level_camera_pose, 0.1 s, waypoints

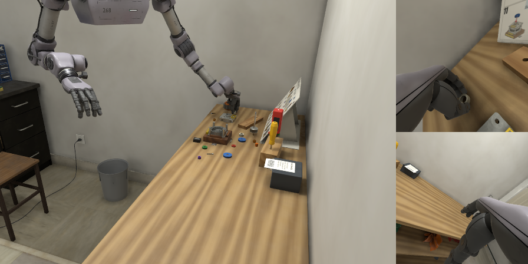R -371 371 951, 18 93 -31, 73 -34 -60, 96, tips 15 -12 123, 26 105 124, 5 106 125, -16 106 122, -40 102 103. L 248 632 1740, 1 100 1, -55 1 -84, 19, tips 15 -30 124, 22 -63 125, 5 -65 125, -11 -40 61, -27 -37 55. Base. Camera 658, 1 41 91, 100 -3 0
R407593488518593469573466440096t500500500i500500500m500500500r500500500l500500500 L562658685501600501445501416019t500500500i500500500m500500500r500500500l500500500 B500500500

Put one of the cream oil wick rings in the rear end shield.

R407593488519593470573466440096 L561652683501600501445501416005t500494498i500503499m500503499r500500498l500499499
